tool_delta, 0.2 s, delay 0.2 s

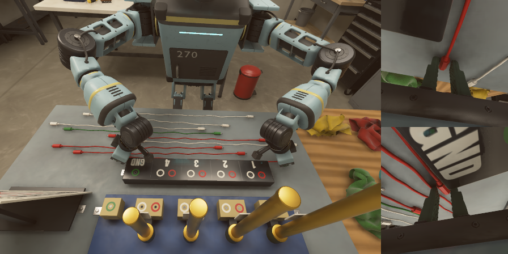R -244 575 335, -51 85 11, -22 0 -98, 20. L 398 578 330, 54 84 1, -1 -1 100, 20. Base. Camera 593, 4 76 64, 100 -5 0

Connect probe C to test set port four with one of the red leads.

R502500504500500500480 L502500503500501500480
